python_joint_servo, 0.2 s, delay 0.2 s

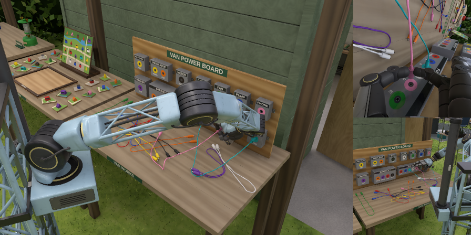R joints 25 66 42 80 17 57 -124, 795 207 107, -19 78 -59, -29 53 79, 6, tips 0 -18 157, 30 105 172, 0 12 160, -30 90 178. Torso joints 533. Base. Camera 178 -888 985, 29 79 -54, 94 -34 1
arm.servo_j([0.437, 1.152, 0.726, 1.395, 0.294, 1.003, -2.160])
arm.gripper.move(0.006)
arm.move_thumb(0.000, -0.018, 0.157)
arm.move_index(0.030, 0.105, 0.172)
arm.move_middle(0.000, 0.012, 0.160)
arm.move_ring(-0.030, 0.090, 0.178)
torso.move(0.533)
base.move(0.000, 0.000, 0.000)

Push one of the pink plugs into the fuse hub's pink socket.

arm.servo_j([0.426, 1.159, 0.724, 1.366, 0.288, 1.025, -2.154])
arm.gripper.move(0.000)
arm.move_thumb(0.000, -0.007, 0.151)
arm.move_index(0.030, 0.106, 0.171)
arm.move_middle(0.000, -0.006, 0.149)
arm.move_ring(-0.030, 0.094, 0.176)
